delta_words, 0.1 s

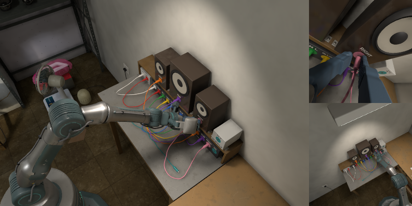R 177 1006 677, 86 47 19, 46 -55 -70, 22. Base. Camera 1167, -2 78 62, 100 3 0

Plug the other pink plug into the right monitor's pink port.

R left 1 away 1 open 5 B500500500
